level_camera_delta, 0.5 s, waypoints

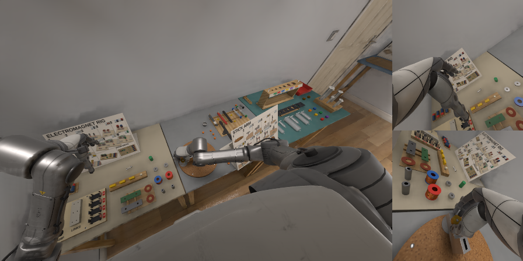R -90 791 368, 0 100 1, -98 0 22, 30, tips 15 27 134, 26 72 135, 7 73 135, -11 46 60. L -395 458 234, 0 100 0, 41 0 -91, 104, tips 9 10 133, 25 -112 135, 6 -113 135, -11 -113 131. Base. Head -24 52. Camera 850, 0 79 61, 100 0 0

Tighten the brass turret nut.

R505500505498413500501t500500500i500501500m500500500r500499506 L499500500500500500500 B500500499
